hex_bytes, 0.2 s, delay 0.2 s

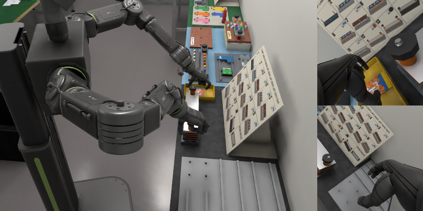R 102 710 735, 0 100 0, 99 0 13, 55, tips 12 5 104, 20 73 106, 5 73 105, -9 34 55, -18 33 50. L 183 854 1172, 1 100 0, -100 1 8, 38, tips 13 -6 95, 13 -74 95, 5 -37 57, -8 -34 50, -18 -34 46. Base. Camera 899, -1 63 78, 100 1 0

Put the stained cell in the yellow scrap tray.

8008008008008008004F780080080080080080080080080080080080080080080077A93A6437F17ED81D8A280080080080080080080080981A80080080D800800800800800800
